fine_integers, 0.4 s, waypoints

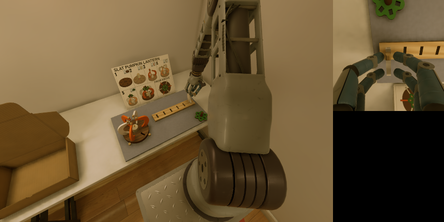R 690 -305 134, 0 0 -100, -4 100 0, 16, tips 18 -15 147, 18 17 147, -18 18 146, -18 -16 147. Base. Head -27 51. Camera 182 155 746, 56 -29 -78, -45 -89 0
69026,-30541,13447,563,-31403,-3,1571,1838,-1504,14663,1842,1667,14656,-1842,1768,14624,-1842,-1627,14661,0,0,0,-4707,8896

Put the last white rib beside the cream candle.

69017,-30557,13111,563,-31419,12,80,1837,-696,14663,1842,878,14658,-1842,1141,14624,-1842,-839,14663,2,2,3,-4700,8896
